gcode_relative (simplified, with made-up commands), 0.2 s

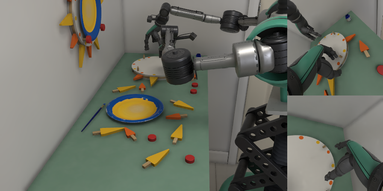R 705 -276 81, -19 5 -98, 94 -29 -20, 96, tips 16 -12 123, 24 105 124, 7 106 125, -10 40 66, -21 39 60. L 532 -92 73, 1 1 -100, -44 90 0, 42, tips 15 -18 125, 24 -76 125, 6 -75 125, -10 -40 66, -22 -39 60. Base. Camera 18 1131 603, 42 -78 -46, -89 -46 -3

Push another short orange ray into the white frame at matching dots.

T2 G91 G1 X-7.7 Y-6.0 Z-0.3 A0.0 B0.4 C-8.4 S42.7
